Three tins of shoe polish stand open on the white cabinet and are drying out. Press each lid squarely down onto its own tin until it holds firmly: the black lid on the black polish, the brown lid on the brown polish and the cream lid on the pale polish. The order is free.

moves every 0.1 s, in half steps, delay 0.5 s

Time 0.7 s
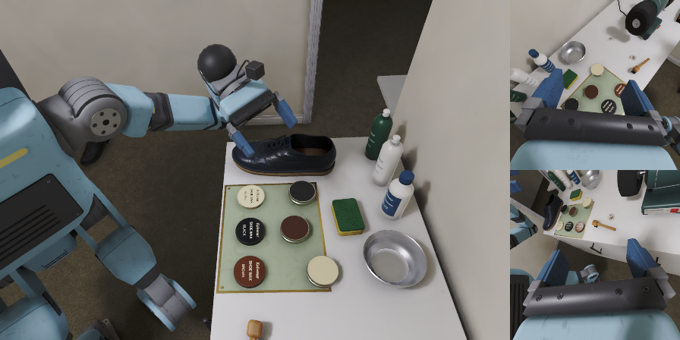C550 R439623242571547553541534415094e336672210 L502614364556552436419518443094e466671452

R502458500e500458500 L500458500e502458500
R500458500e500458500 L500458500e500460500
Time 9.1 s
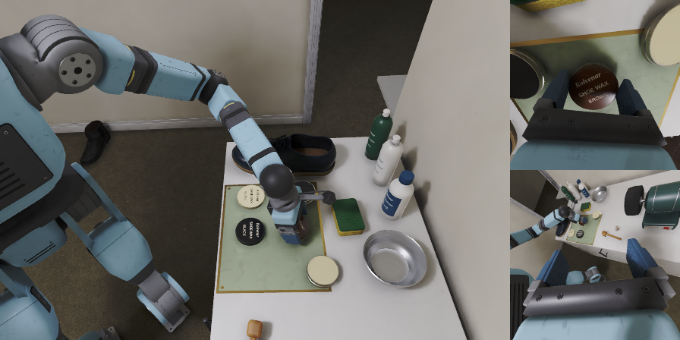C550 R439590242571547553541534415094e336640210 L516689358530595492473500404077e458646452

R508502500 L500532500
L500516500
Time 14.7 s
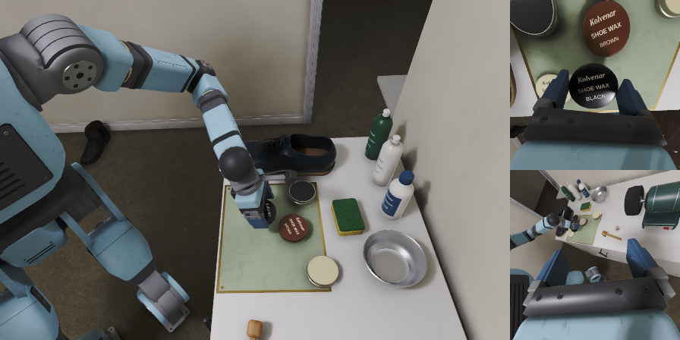C550 R439590242571547553541534415094e336640210 L500678368529596496487500401077e449642462

L557520545501500510500
L534526526502500508500
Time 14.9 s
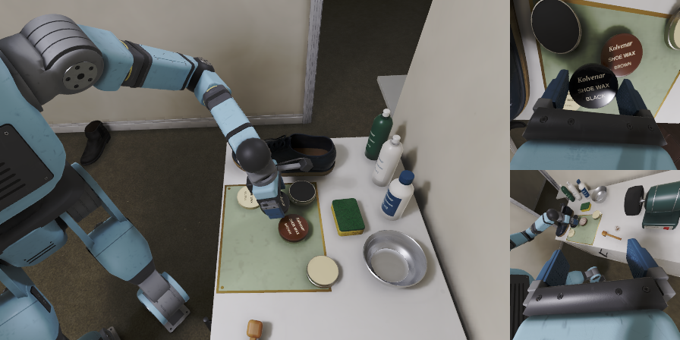C550 R439590242571547553541534415094e336640210 L509678374527596498496499400077e449641463

L513526509
L502518502500500500500
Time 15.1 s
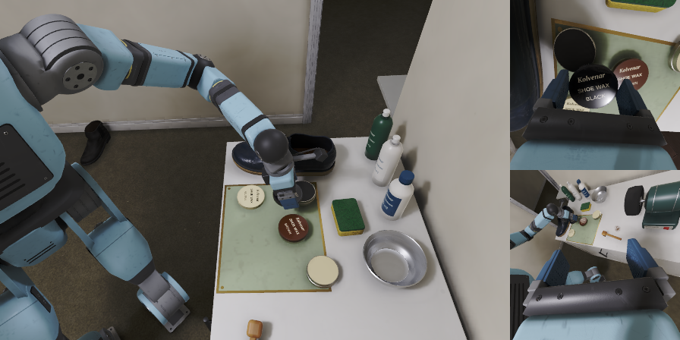C550 R439590242571547553541534415094e336640210 L517678381524597499498499400077e450639464

hold
hold
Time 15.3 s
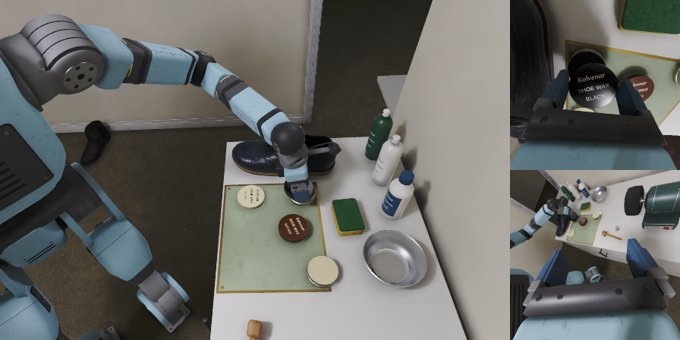C550 R439590242571547553541534415094e336640210 L524680386520598499498499400077e452637464

hold
L498508498
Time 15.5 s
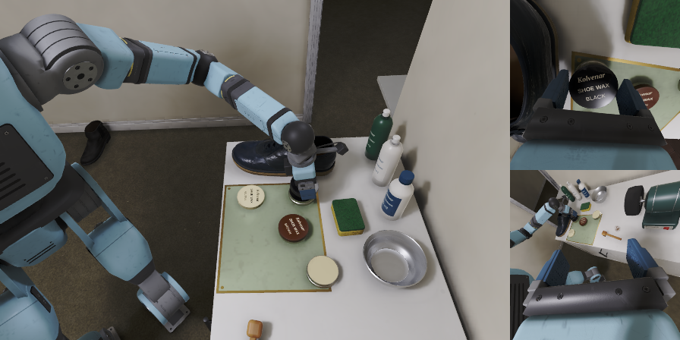C550 R439590242571547553541534415094e336640210 L525683388518598500498500400077e452637464

L496514498
L496512498
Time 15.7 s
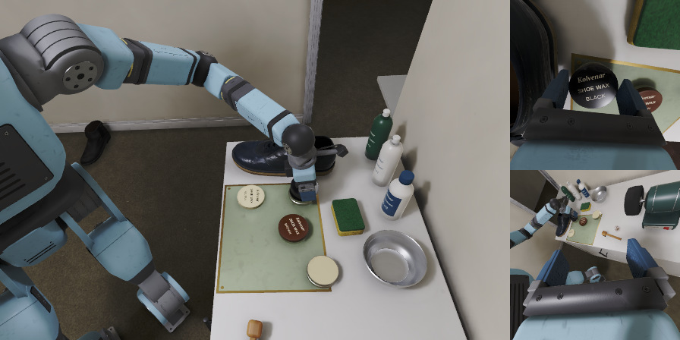C550 R439590242571547553541534415094e336640210 L526684388518598499498500400077e452638464

L496506498
L494502500
L492502500500500496500
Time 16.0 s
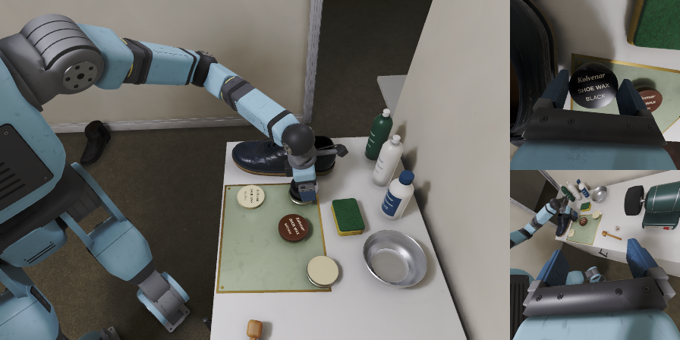C550 R439590242571547553541534415094e336640210 L526684388518598499498500400077e452638464

L494504500499500490500
L496506500499500484500
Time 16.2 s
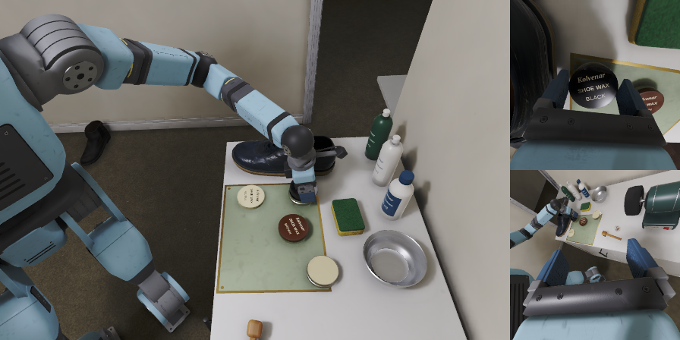C550 R439590242571547553541534415094e336640210 L525686387518598499498500400077e451638464

L498510500499500482500
L498516500501500486500
